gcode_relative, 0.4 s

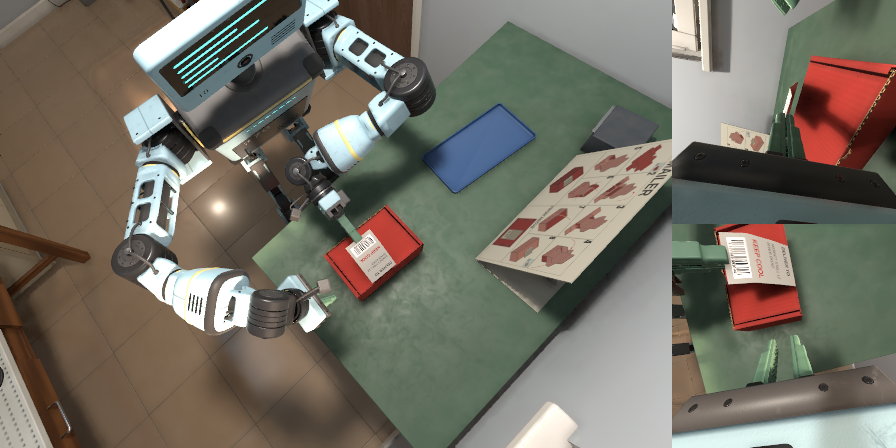R 614 -152 161, -2 43 -90, 100 4 0, 19. L 545 -14 155, 94 3 -35, -35 -1 -94, 0. Base. Camera 797 -93 966, -36 7 -93, 58 80 -16

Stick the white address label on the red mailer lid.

T1 G91 G1 X-0.7 Y10.9 Z0.5
T2 G91 G1 X-10.8 Y-0.2 Z-7.6
